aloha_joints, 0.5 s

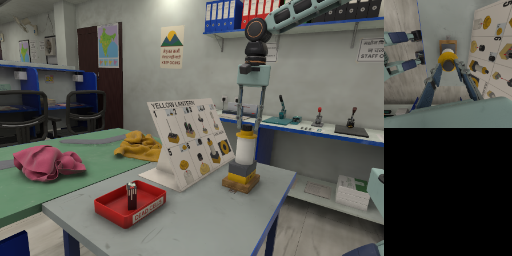R joints -39 14 -44 102 10 67 73, 467 8 215, 0 0 -100, 99 15 0, 40. Torso joints 280. Base. Camera 317 721 337, 44 -88 -21, -89 -46 6
[-0.682, 0.250, -0.773, 1.788, 0.183, 1.175, 1.273, 0.29, 0.280, 0.000, 0.000, 0.000]

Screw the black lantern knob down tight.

[-0.512, 0.219, -0.568, 1.787, 0.125, 1.170, 0.134, 0.29, 0.280, 0.000, 0.000, 0.000]
